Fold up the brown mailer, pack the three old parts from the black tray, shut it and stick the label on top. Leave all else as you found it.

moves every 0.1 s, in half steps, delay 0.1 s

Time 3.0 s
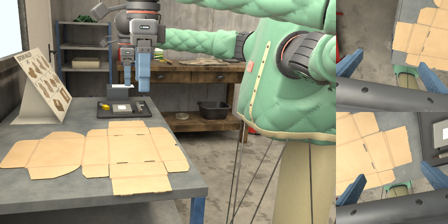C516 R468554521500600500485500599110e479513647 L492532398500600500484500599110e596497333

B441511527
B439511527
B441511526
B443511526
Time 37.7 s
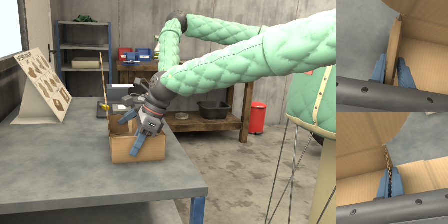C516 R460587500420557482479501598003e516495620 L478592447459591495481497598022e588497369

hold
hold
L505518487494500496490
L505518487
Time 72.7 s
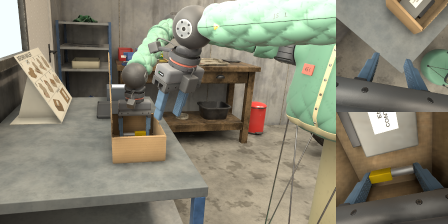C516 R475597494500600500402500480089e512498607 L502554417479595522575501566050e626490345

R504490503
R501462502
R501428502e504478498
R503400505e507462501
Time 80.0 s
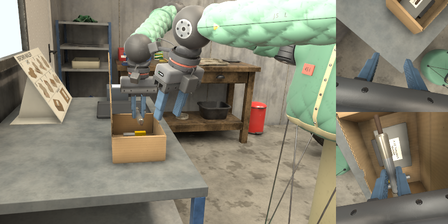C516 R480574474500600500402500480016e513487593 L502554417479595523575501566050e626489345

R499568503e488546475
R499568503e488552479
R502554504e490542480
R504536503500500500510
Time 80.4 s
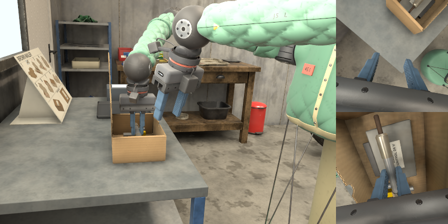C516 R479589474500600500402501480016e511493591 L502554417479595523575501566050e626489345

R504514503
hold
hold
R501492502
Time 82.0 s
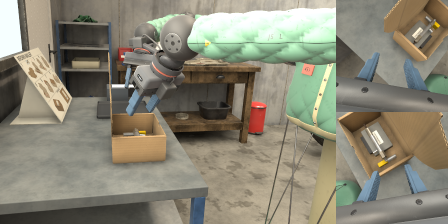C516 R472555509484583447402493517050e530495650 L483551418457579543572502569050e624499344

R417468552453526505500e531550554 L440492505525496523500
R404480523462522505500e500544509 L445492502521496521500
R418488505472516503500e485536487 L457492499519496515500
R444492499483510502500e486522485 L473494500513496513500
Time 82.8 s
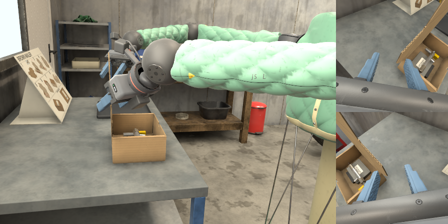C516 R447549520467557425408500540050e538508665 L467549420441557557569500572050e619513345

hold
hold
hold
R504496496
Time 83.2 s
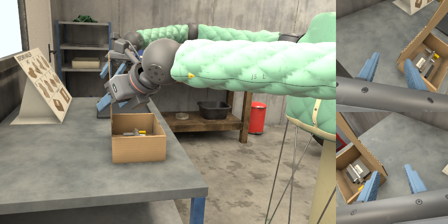C516 R447549519467557425408500540050e538508665 L467549420441557557569500572050e619513345

R505496493 L503494501
hold
hold
R502498499
hold
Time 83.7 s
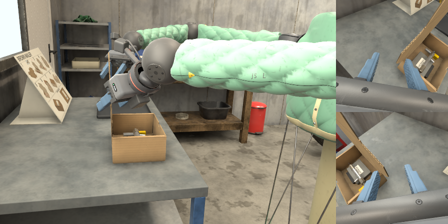C516 R448549518467557425408500540050e538507665 L467549420441557557569500572050e619513345

R505504491 L499504512
R508520471501502497500 L489520537501502497500
R511538450502502495500 L483536560500502496500e445510529
R514550433 L483550573e443508533
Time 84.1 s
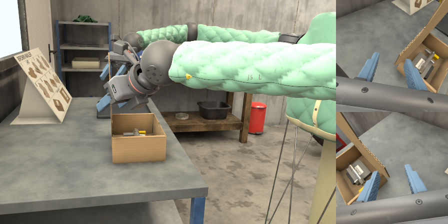C516 R448551516467558425409500541050e536508663 L466551424442558557570499572050e617514346

R517540440500502500486e463504447 L492544564500498500486e454512529
R519518471500504500500e480496469 L506522535e475510512
R521492494500506500472 L518494513500494500472
R526496503500510500500 L525494505500490500500
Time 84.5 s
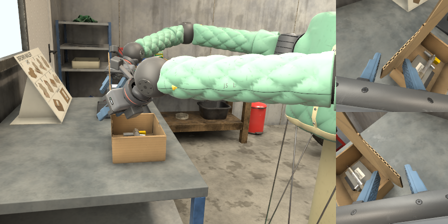C516 R450560504467558426409502542043e531506655 L463560436442558557570499572036e610513350

R526496498501514502477 L522496509500486500490
R523496493501518502500 L518498513500480500490
R518498496502524499500e489498483 L514498511500476500486
R517498494502526499500e487508482 L513498513497474499500
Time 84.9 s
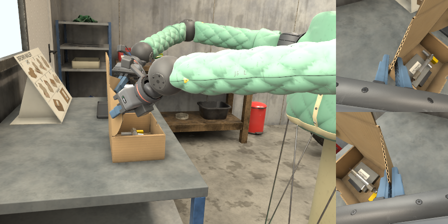C516 R455560504459558430414501551002e532504656 L468560438436558551561498579014e612505349

R513498494502528499500e485518478 L511498508497472499500e483468515
R512498492502530499500e479518470 L512500512499470498500e485528505
R512498488503534501500 L510500511499466498500e482566500
R513498485503536501500 L508500512499462498500e474562506
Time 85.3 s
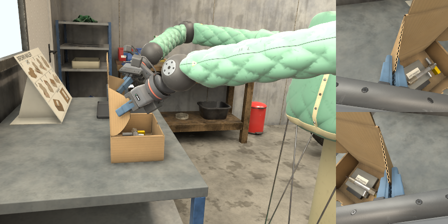C516 R458560503445559441427501569002e530506654 L470560441427558536543499590003e612498351

R513500485501544502500 L507500514499456498500
R514500484501556502500 L505502520498444501500
R513500482498560505500e451514406 L506502521498440505500e434534542
R513502482496556511500e456512401 L507502519500442509500e431530545
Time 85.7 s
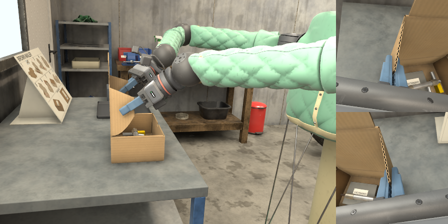C516 R461560501426558466458500591002e523510643 L471560444419558506507500600003e606509353

R516504488495542516500e465520421 L512506514499456516500e446534540
R521508494493526526500e479532448 L517510512498472528500e469546520
R527514500491512540500e487540469 L525516510494488538500e489560505
R531522505490504552500e492554479 L532522506492496551500e504582500
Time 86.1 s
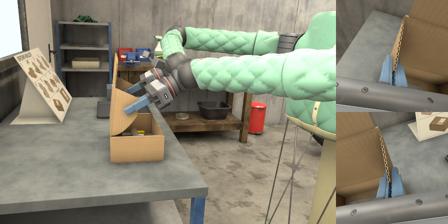C516 R464561498412546491490501599002e516513628 L473561447414545477473499596002e596515360

R534526506490500556500e492560479 L531526505490500556500e508592498
R529528506491500554500e492558475 L529530504491500554500e503584505
R521522503494500541500e493544477 L521522503491500540520
R513512503499498521500e497528486 L514514502492504520500
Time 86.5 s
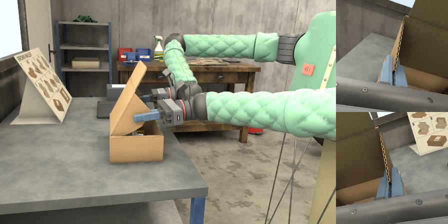C516 R470566499401508490490505599002e515523624 L479566448404507474473494596002e597531359

R505500502501496506500e500508500 L521502503496506504500
R504496503504494500500 L550496511
R504496503505494502500 L572492511496504496540e526502480
R502496504505494502500 L580480499489510487540e547474464
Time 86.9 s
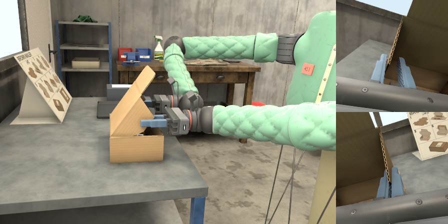C516 R471568500401499487487504599002e515525625 L485568449403498477477496597022e600534358

R503496501504494503500 L563464478481520476539e567434451
Re499504498 L533450455473528464500e592414441
Re497506490 L512442443471534459500e605428441
R502496499 L502440445471536459500e596442455
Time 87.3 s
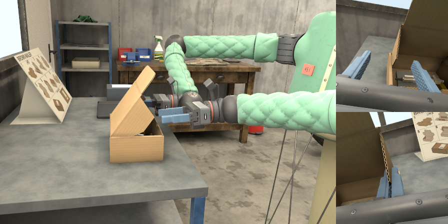C516 R471568500401499483483501599002e516524627 L498561445401513489491512599082e615522347

L495446458472534461500e565450473
L483452475472532462500e527450491
L474456488473532464500e495448507
L470464499473532464500e470430521
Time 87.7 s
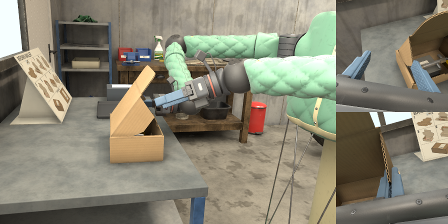C516 R471568500401499483483501599002e516524627 L496550436410542508523532592082e631509340

L466462503472532462500e454406534
L464460504472532461500e443402544
L467462505471532459500
L462460505468536458500
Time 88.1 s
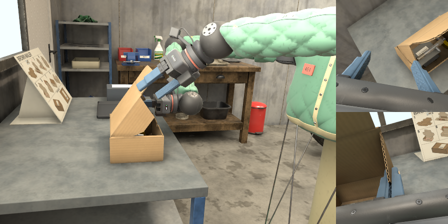C516 R471568500401499483483501599002e516524627 L488542435428567517553538575082e625491345

L462460508468536458500
L464462522470536457500
L466466553470536457500
L472478583473532464500e381464610
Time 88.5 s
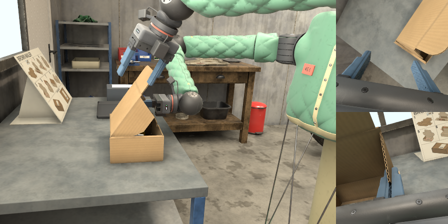C516 R471568500401499483483501599002e516524627 L480534437458590514582531548082e608477359

L481490610478524473500e390470612
L488496615481518480500e403484606
L491500607485514483500e414494601
L494500592488512486500e426500590
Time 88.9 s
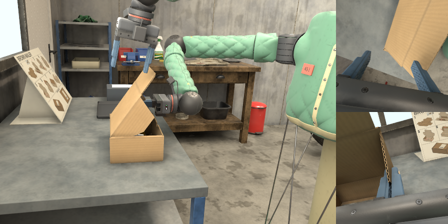C516 R471568500402499483482501598002e516524627 L474532458481598503595517526082e587469381

L496500569493508490500e445506570
L498498541497506495500
L501498515499502498500
hold
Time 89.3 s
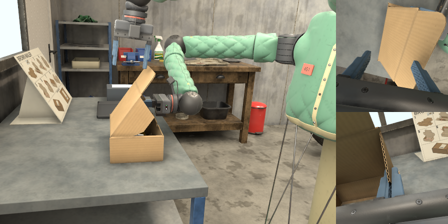C516 R471568500402499482482501598002e516524627 L473532475490599498598510518082e577467395

hold
hold
hold
L504496500
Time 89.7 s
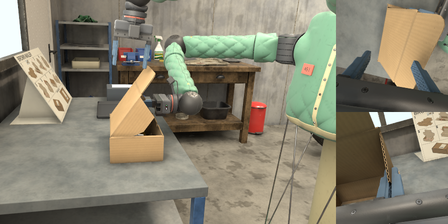C516 R471568500402499483483501598002e516524627 L472532475490599498598510518082e577467396

hold
hold
L504496498
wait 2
L510506497500502500500
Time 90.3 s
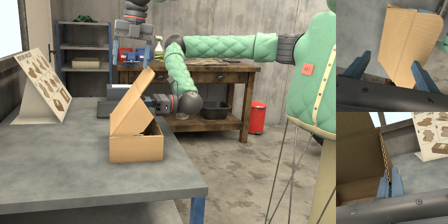C516 R471568500402499483483501598002e516524627 L473532475490599498598511518082e577467396

L518518496500504500500
L528528497
L537536502e497520490
L533546504499500498500e491524495
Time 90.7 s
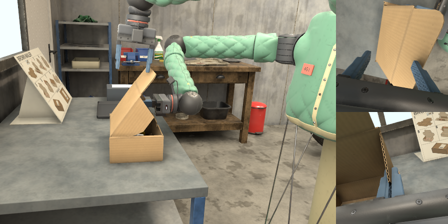C516 R471568500402499483483501598002e516524627 L476536475490599498598510517082e578468393

L526556503500502496500e486534498
L519560502e482538500
L513562500500500496500e478542504
L499556498502500490500e470546512
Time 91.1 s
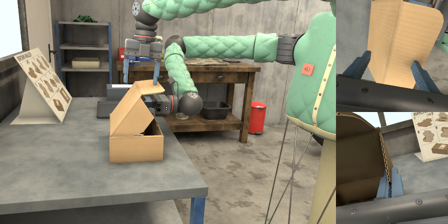C516 R471568500402498483483501598002e516524627 L481547476492600499598508516081e578472391

L487552495504500485500e462554523
L479544495504500480500
R502496499500500500515 L480536496503500479500
L487526497505500478500
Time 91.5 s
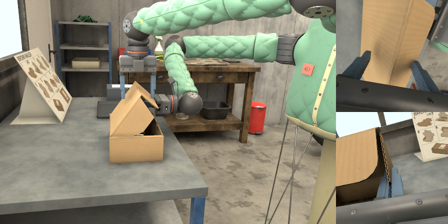C516 R471568500402498483483501599002e516524627 L479558475504600500599496517082e573480394

R507496501 L497516499505500478500
R530498503e498504496 L502508499503500487500
R557498507e499506498 L504504498501500497500
R580498512e500512500 L506502499
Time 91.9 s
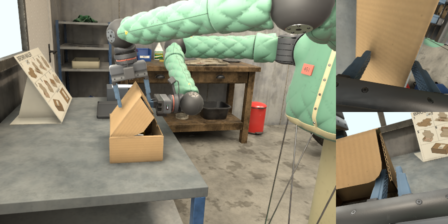C516 R473568501402498483483501598017e516524627 L477562475519598503597481516083e568486398

R592500515500500500513e500516496 L506504499500500504500
R590498520503500501500e501514502 L509516500498500514500
R579496528511498504500e504502516 L514526502495500525500
R548492557532490506500e522468558 L519534502495500531500e514496479
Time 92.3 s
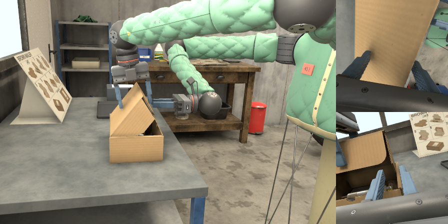C516 R492568504402499482482500598030e516525628 L478564475514599502598485517083e569486396

R512488583553482512500e545434605 L519538502494500532500
R483490591563480514500e559422620 L516540501492500533500
R459496580564480513500e570446624 L514540502494502529512
R435500568563480511500e580488621 L521530503499502512500
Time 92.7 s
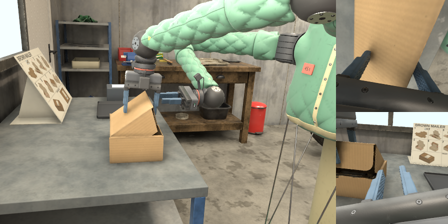C516 R496567520404499471473465590030e525513647 L481571476488599497598512517083e574481391

R417504559563480511500e580512612 L528518502502500490517
R411506555564478513500e574522591 L523512502505500478500
R410504558564478513500e564514571 L518510500505500473500
R414504556564478513500e548498548 L513514500503500479500
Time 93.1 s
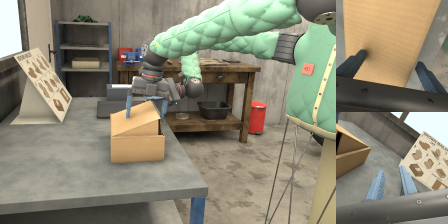C516 R479568534410509458466425557030e543513672 L485575476489599498598512517101e575482389

R411502555564478513500e534490532 L511514499502500486500
R416502551562480512500e520490517 L508514498
R425502546557482512500e504484503 L504504498
R441502538545486509500e500490500 L504474498501500497500
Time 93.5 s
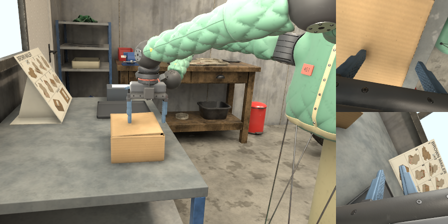C516 R459570547416523451468406510030e553512682 L486578476499600499599501517100e573486390

R461498526529490506500e495492494 L499438498501494497460
R484500512515494504500e491502491 L490440498501472497460
R496492502505498502500e488498490 L476446496500448500460
L471470494500438500460
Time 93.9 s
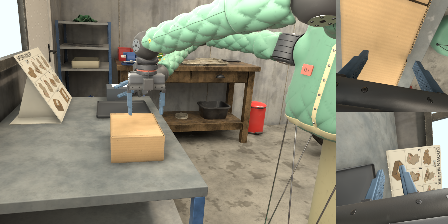C516 R449571553419531450474405484030e555510683 L485569476500600500597500526080e574482391

L471480494500436500474
L471480494500434500500e481492534
L470480493500434500500e482488536
L473480495498436501500
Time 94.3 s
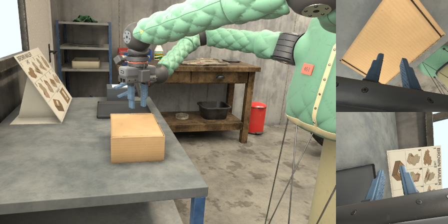C516 R449571553419531451473405484030e555510683 L478564475501600500573500569034e573477395

L473482495499436503500
L471480494501434502500e479500535
R502496499 L470482493500436500500e478500537
L473482495500440500500e478500537
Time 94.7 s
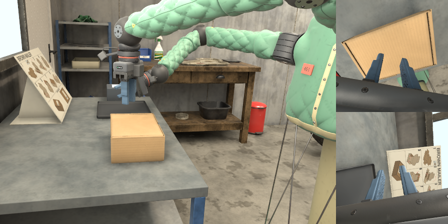C516 R449571553419531451473405484030e555510683 L471561474500600500530500595034e571474401

L476484496501446502500e481500534
L482486495501458502500
L488488495500470500500
L496492496500484500500
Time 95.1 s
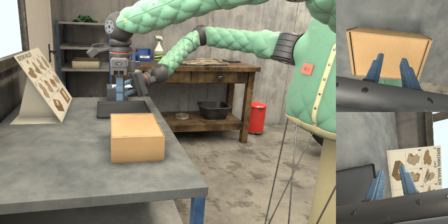C516 R449571553419531451473405484030e555510683 L465558474500600500490500600034e569471405

hold
hold
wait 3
R504496500
hold
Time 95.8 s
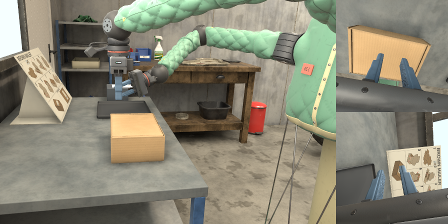C516 R449571553419531451473405484030e555510683 L464557473500600500483500599034e569471406

hold
hold
B500499496
B500497484
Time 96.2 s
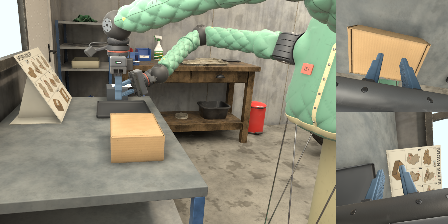C516 R450571554419531451473405484030e555510683 L464557474500600500484500599034e569471406

B500494467
B499491453
R503496505 B499489444
B499488437
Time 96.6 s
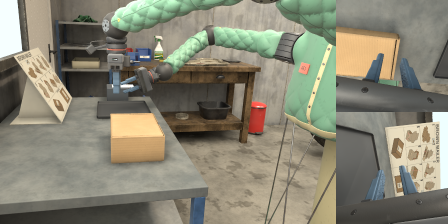C516 R453571583414531461472405487030e570510697 L458557502500600500495500600034e557471420

B499488435
B498489439
B499490449
B499493464
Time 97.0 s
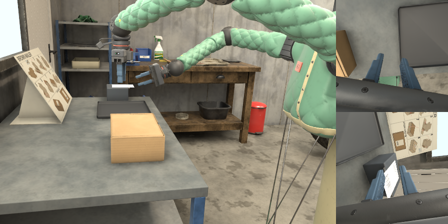C516 R466571629408531477470405493030e602510719 L457557548500600500514500599034e538471449

B500496479
hold
hold
hold
